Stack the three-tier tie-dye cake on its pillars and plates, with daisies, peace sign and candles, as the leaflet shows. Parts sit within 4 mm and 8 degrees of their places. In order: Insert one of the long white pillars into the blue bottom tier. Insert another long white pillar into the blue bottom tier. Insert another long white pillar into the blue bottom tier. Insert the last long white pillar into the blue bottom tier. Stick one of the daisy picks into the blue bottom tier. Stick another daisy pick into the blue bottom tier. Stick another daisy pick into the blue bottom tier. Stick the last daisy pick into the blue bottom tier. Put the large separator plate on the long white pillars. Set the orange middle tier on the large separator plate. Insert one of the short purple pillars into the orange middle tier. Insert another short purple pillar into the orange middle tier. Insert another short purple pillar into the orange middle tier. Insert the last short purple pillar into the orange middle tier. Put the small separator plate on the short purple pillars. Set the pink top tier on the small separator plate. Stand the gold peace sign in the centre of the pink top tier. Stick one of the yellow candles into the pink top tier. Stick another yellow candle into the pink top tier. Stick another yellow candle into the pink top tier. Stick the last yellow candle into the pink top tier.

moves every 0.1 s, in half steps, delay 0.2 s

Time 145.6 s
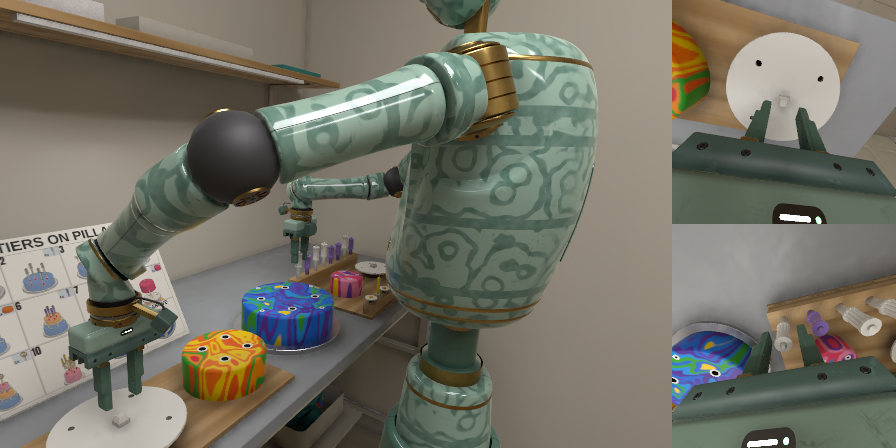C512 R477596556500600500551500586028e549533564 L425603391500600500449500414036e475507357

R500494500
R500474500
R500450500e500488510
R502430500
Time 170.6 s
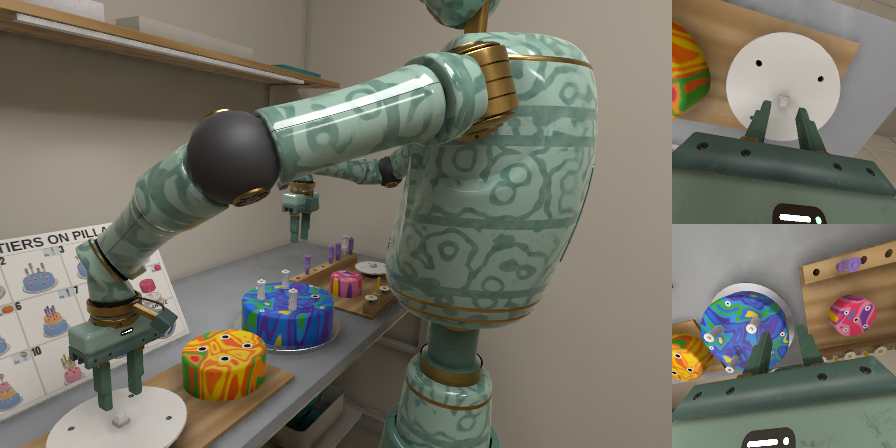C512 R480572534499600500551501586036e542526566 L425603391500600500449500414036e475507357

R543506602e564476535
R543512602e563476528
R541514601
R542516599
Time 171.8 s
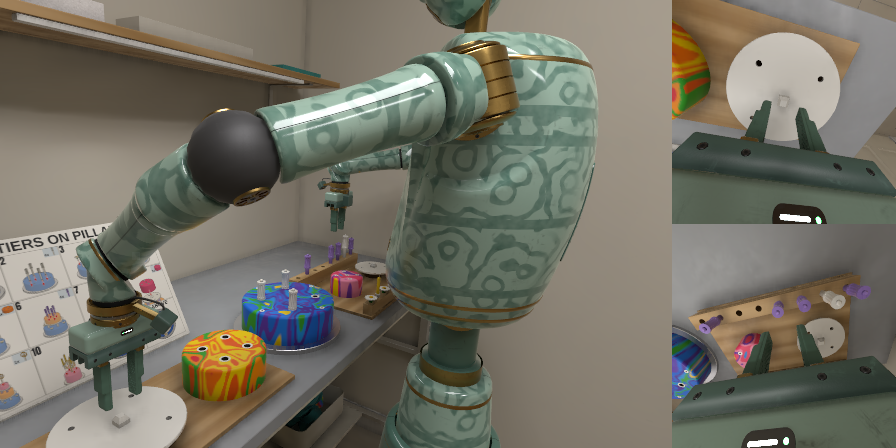C512 R507580600500600500551500586036e575510582 L425603391500600500449500414036e475507357

R529518566
R518514541
R508506520
hold
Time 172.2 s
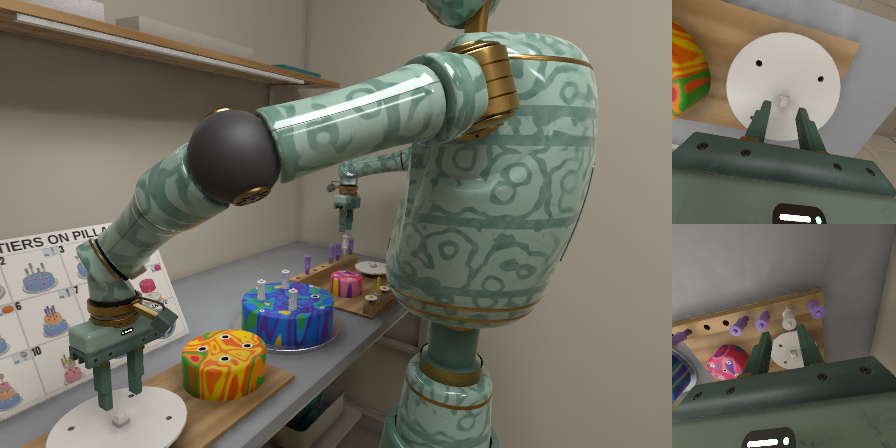C512 R514584616500600499551501586036e575511581 L425603391500600500449500414036e475507357

hold
R500500498
hold
hold
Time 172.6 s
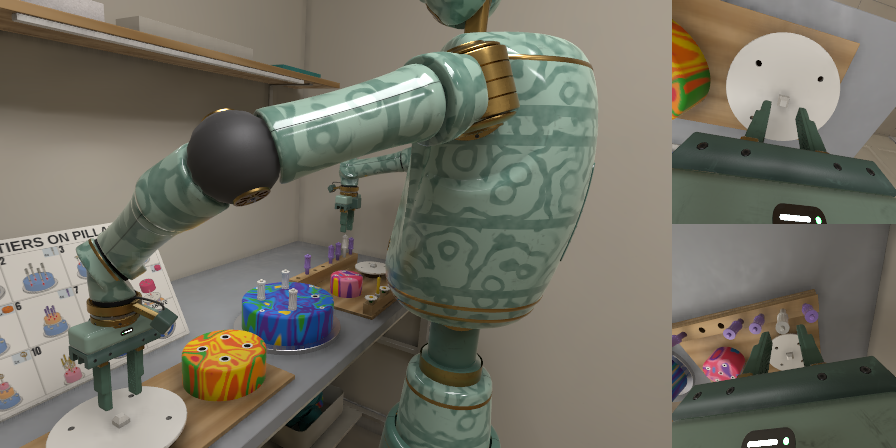C512 R514584618500600500551500586036e574512581 L425603391500600500449500414036e475507357

hold
R498500498
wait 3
R500510500
R500524500
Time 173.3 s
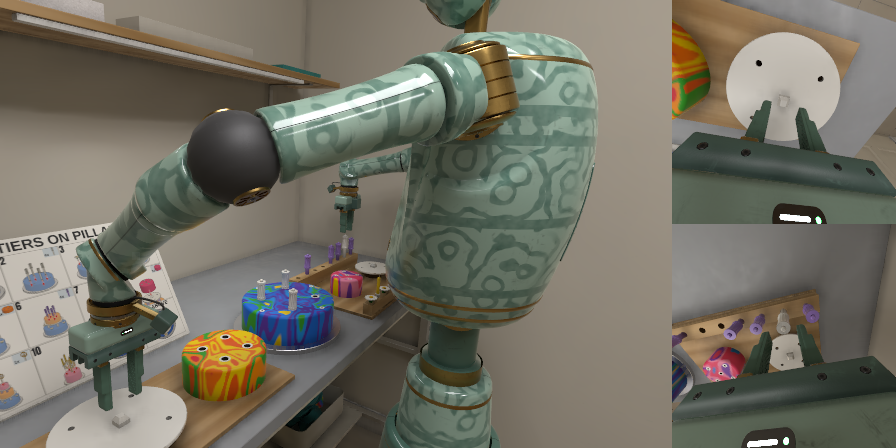C512 R514585618500600500551500586036e574512581 L425603391500600500449500414036e475507357

R500536500
R498540498
R498536498
R500526498
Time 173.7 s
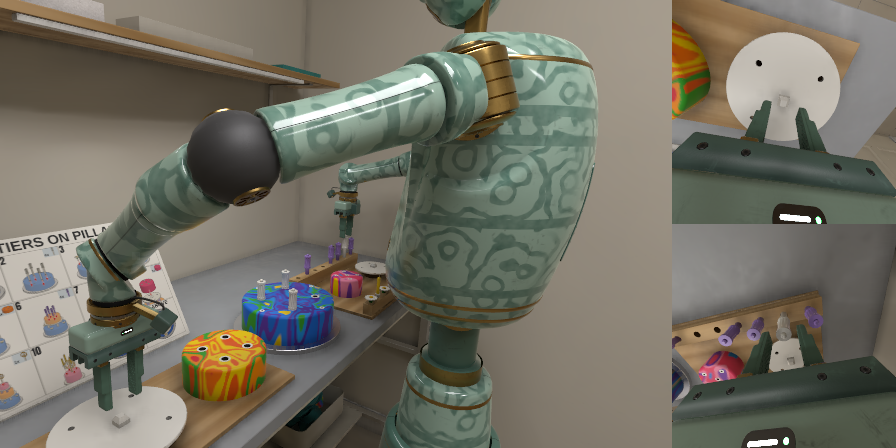C512 R514591618500600500551500586036e573515580 L425603391500600500449500414036e475507357

R502512500
hold
hold
R500500500500500500464
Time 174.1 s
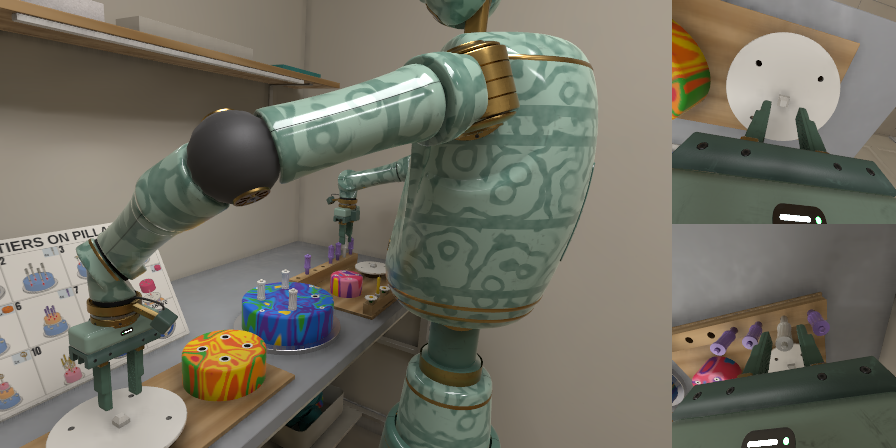C512 R514595618500600500551500586036e571518579 L425603391500600500449500414036e475507357

hold
hold
hold
R500494500
R500474500
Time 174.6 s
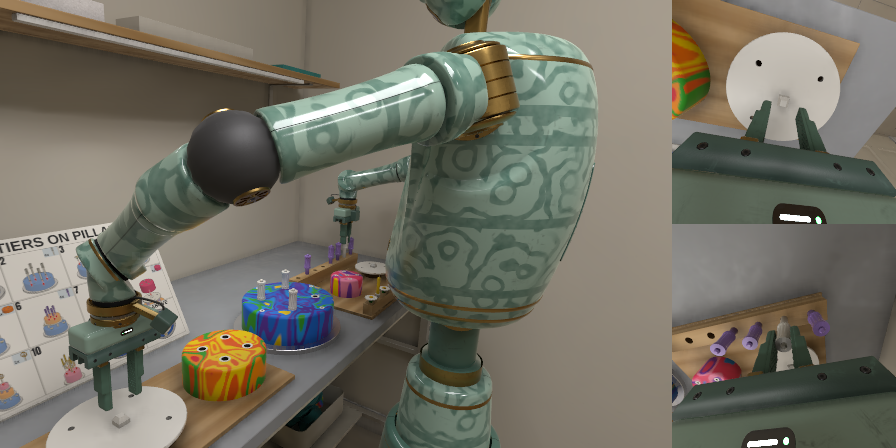C512 R514596618500600500551500586019e571518578 L425603391500600500449500414036e475507357

R500450500
R502430500
R500416498
R499408487
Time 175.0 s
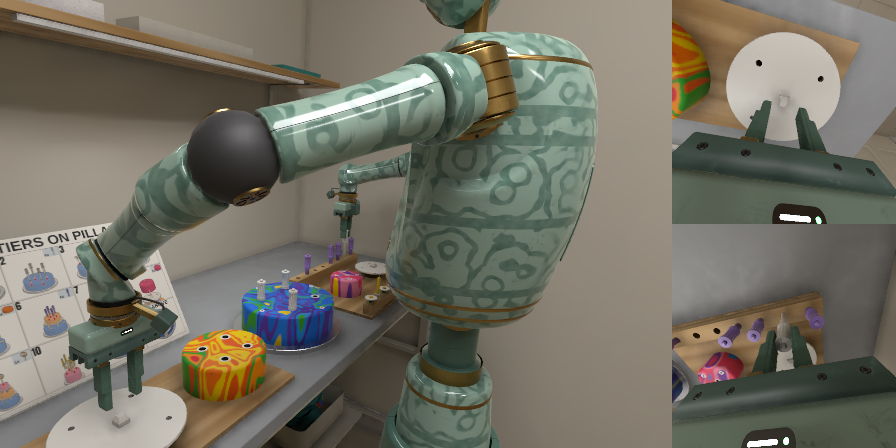C512 R514588618500600500551500586019e572515580 L425603391500600500449500414036e475507357

R496404472
R491416447
R488432426
R485452411
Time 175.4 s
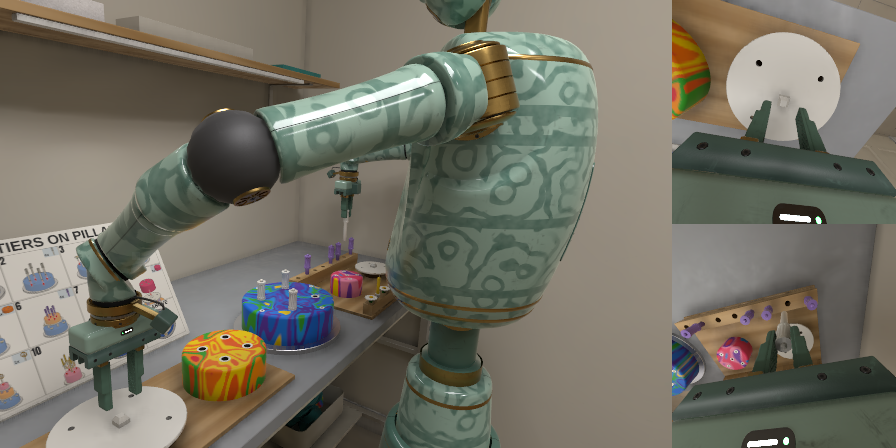C512 R513569613499600501551499586019e578504584 L425603391500600500449500414036e475507357

R483468402
R482482398
R482496396
R480506393
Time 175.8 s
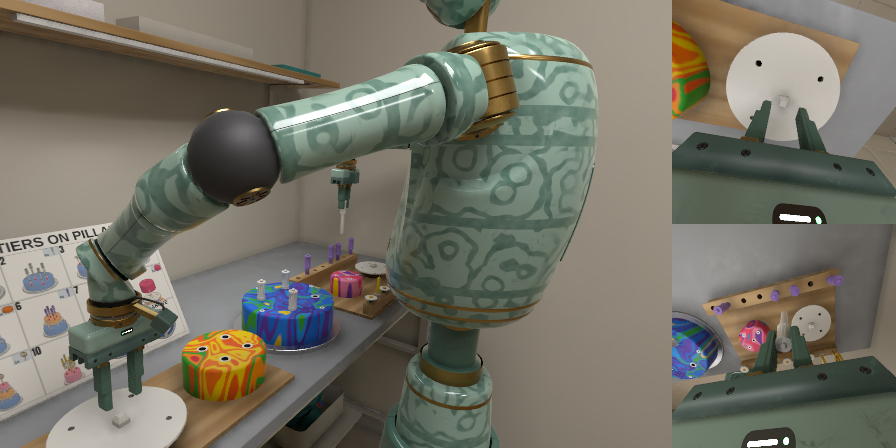C512 R509559594500600501551499586019e581497585 L425603391500600500449500414036e475507357

R480510393
R480514393498500502500e470550489
R482516396
R482516398
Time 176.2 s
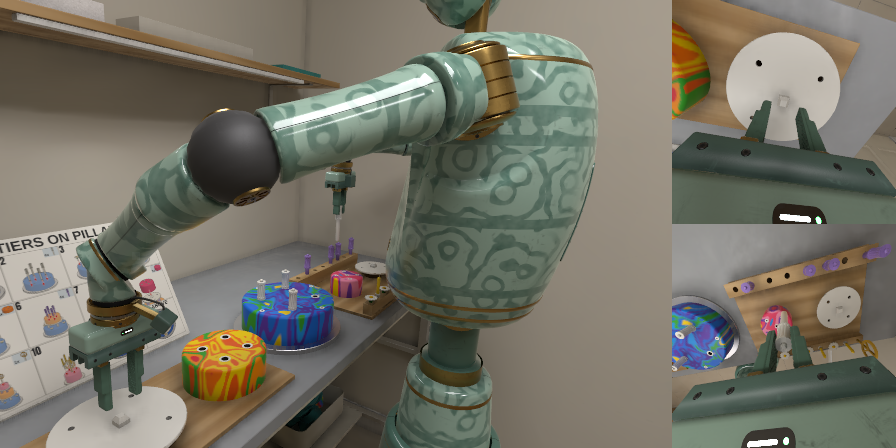C512 R505561571500600501551499586019e577502584 L425603391500600500449500414036e475507357

R482516398498500500500
R482516398
R484518398
R484518398e440550464
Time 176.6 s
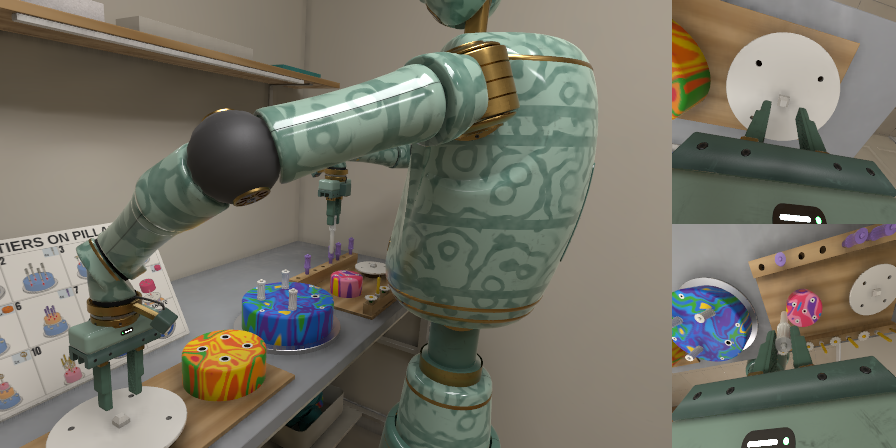C512 R501565549500600500551500586019e567513580 L425603391500600500449500414036e475507357

R484518398e438548458
R484520396e437544453
R484520398e437540449
R484522404e442536446
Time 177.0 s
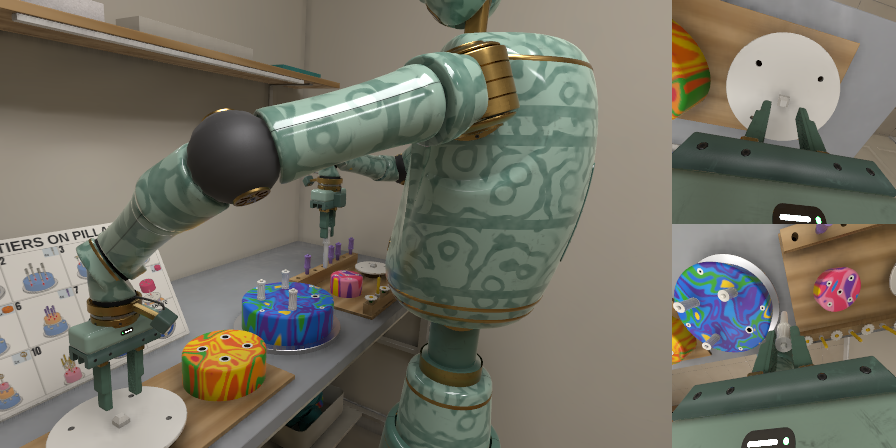C512 R497570526500600500551499586019e554524573 L425603391500600500449500414036e475507357

R484520413e448532446
R490516434
R493514457
R498508479
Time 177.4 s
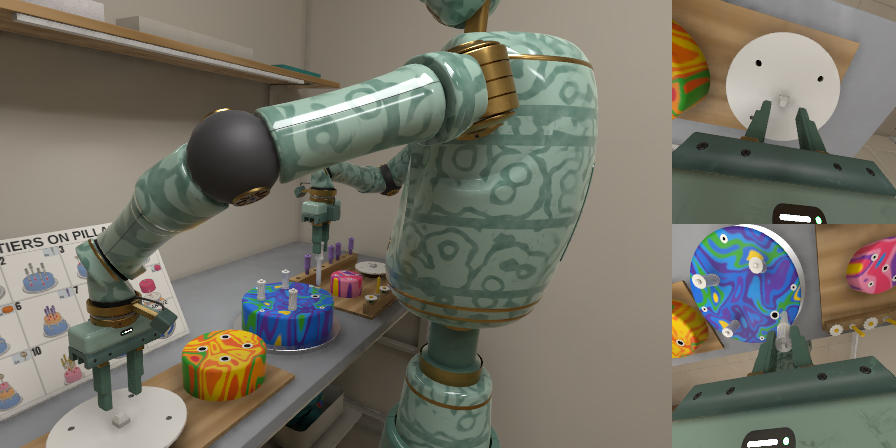C512 R493575506501600501551499586019e540532561 L425603391500600500449500414036e475507357

R501502494
hold
hold
hold
R500508500
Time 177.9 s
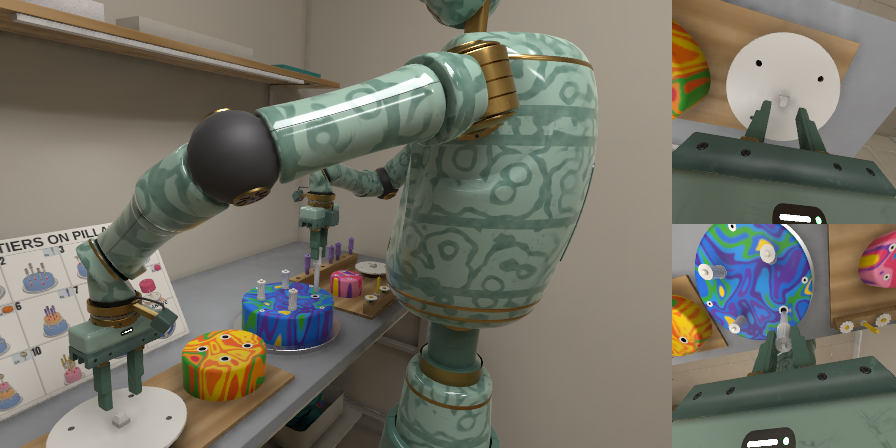C512 R493576502500600500551500586019e538534557 L425603391500600500449500414036e475507357

R498520500
R498524500
R500524500
R502534500500502502500
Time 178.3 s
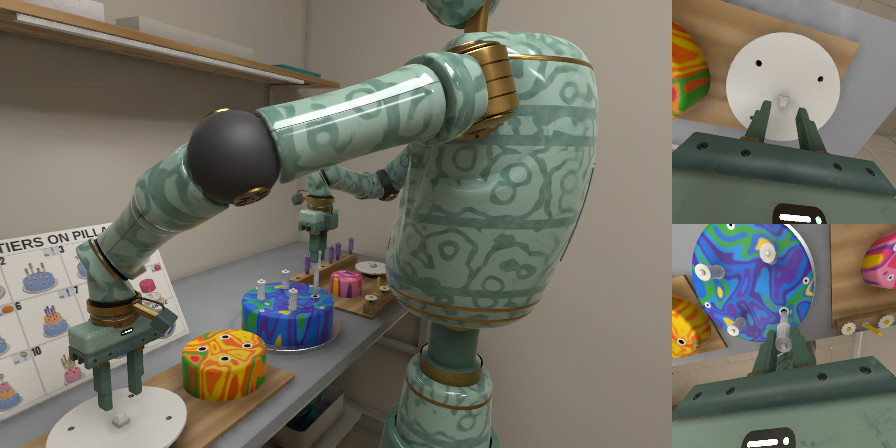C512 R492579502501600500551500586019e538535556 L425603391500600500449500414036e475507357

R502548500
R500556500e525532479
R500556498
R500544498
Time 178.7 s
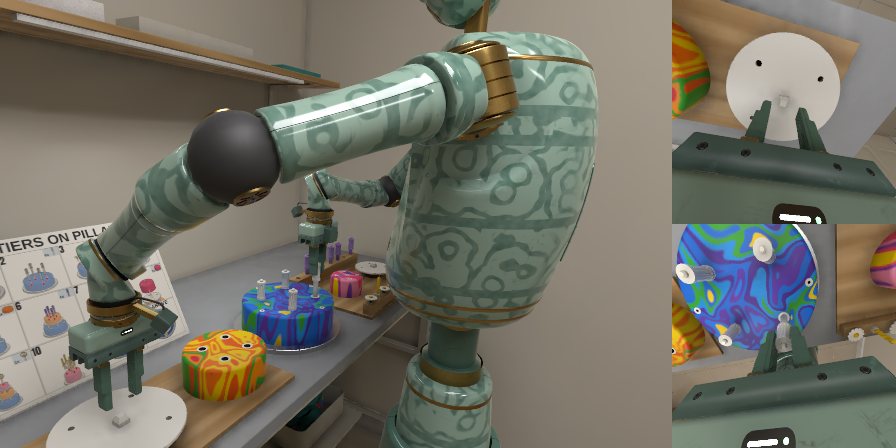C512 R492588502500600500552500586019e542539554 L425603391500600500449500414036e475507357

R500528500
R502514500
hold
hold
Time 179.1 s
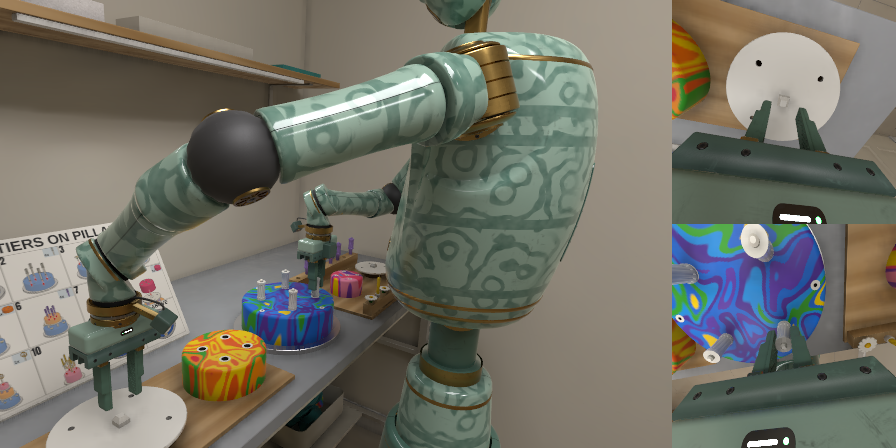C512 R492597502500600500552500586019e546544551 L425603391500600500449500414036e475507357

hold
R500500500500500500523
hold
hold
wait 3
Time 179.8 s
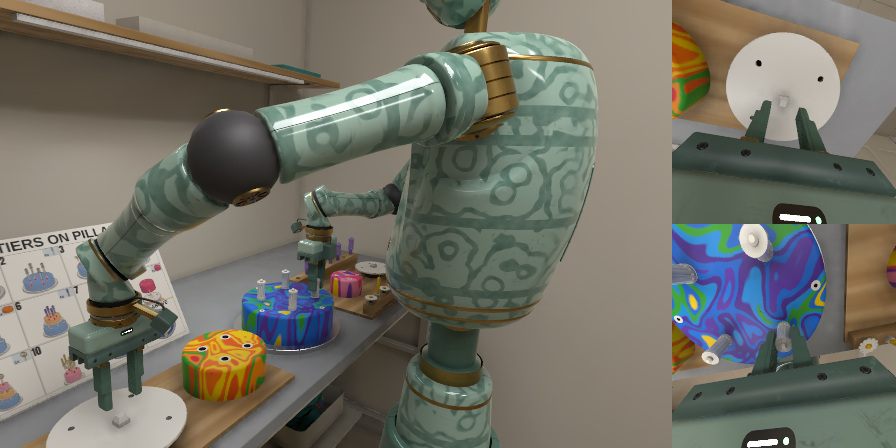C512 R492597502500600500552500586023e546544551 L425603391500600500449500414036e475507357

R500492498
R500480498
R500468500
R502460502
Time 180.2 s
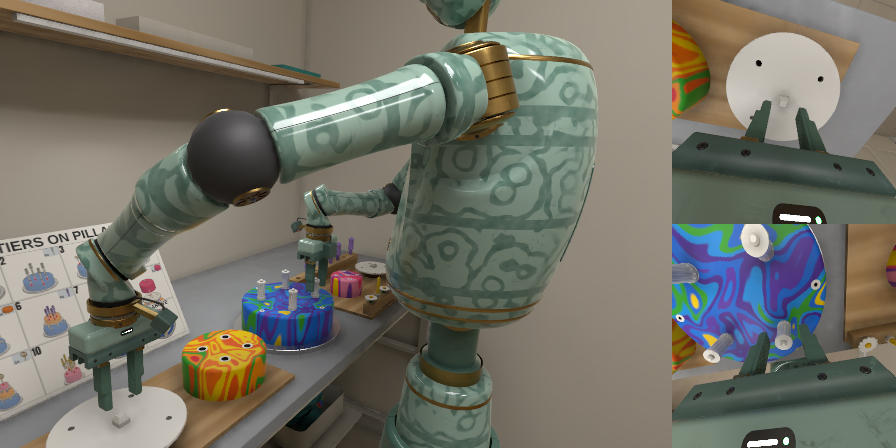C512 R492596502500600500552500586042e546544551 L425603391500600500449500414036e475507357

R507452504500494500500
R515446507500484502500
R530452515501476504500
R547468527501468504500
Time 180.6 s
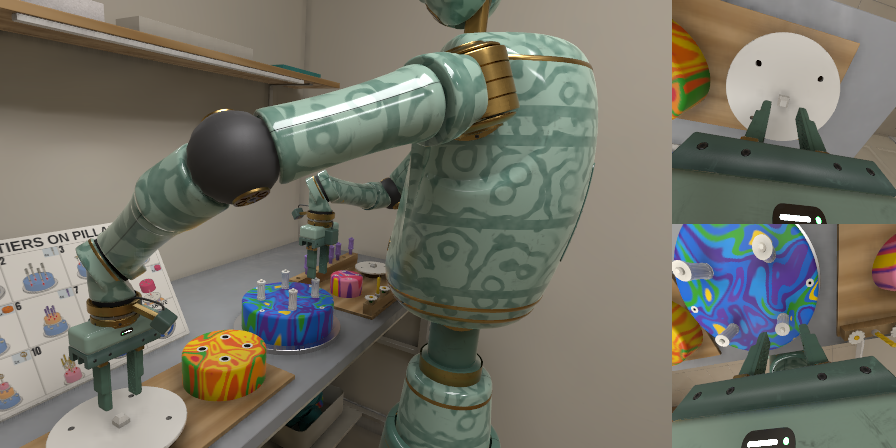C512 R493586503499600500549501587042e543540554 L425603391500600500449500414036e475507357

R561488532501466504500e559490538
R565504533501466506500
R565516533501464506500
R561524532503464507500
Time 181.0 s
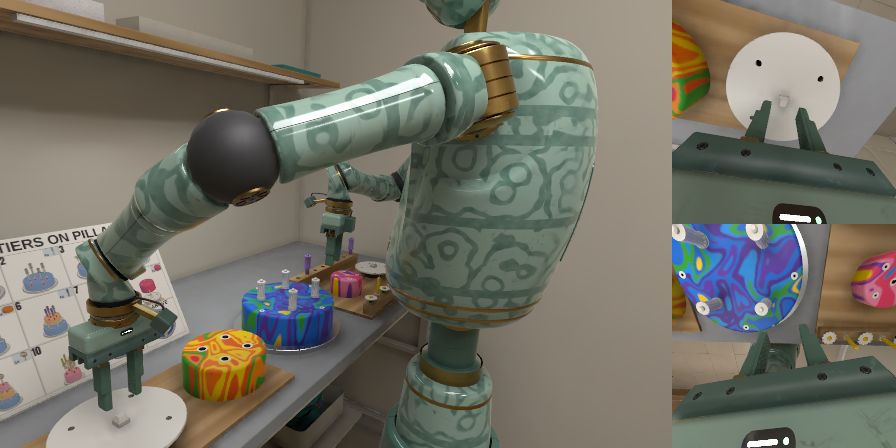C512 R504581508495600500527502596042e551536562 L425603391500600500449500414036e475507357

R561528532503464507500
R561530532501466506500
R559530529501466506500
R556530527501468506500
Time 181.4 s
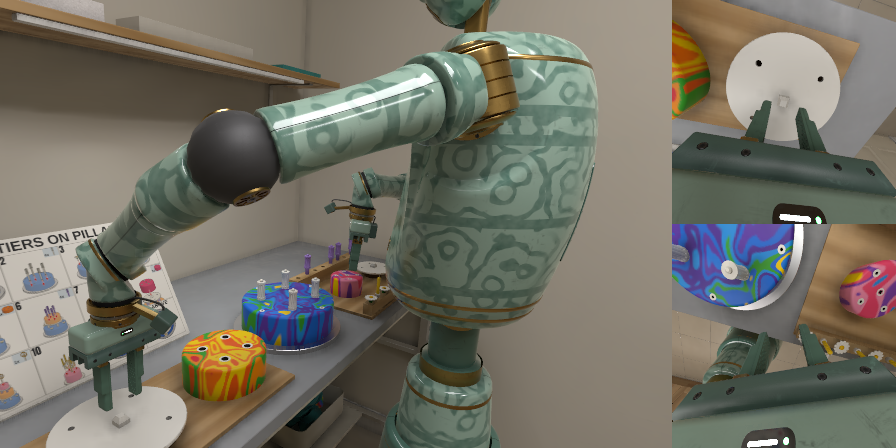C512 R517586515490600499499501600042e568533569 L425603391500600500449500414036e475507357

R544526522501474504500
R533522516502482502500
R521516509500490502500
R509508504
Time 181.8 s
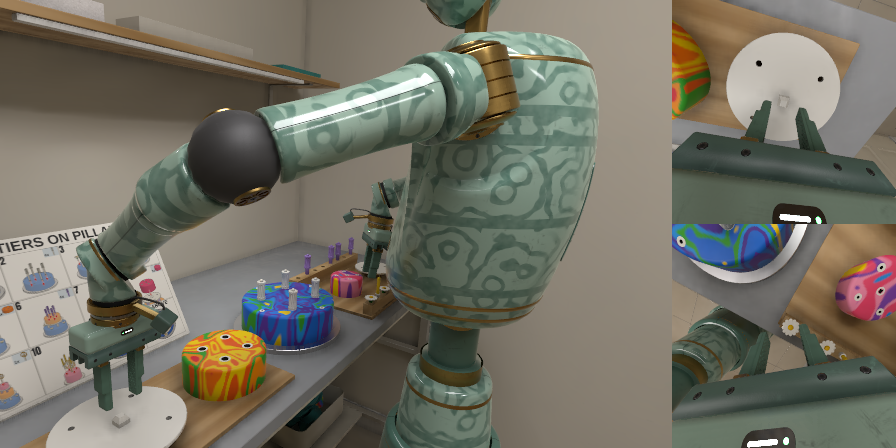C512 R528592521487599497478500598042e581524575 L425603391500600500449500414036e475507357

hold
hold
R502512502
R503524505
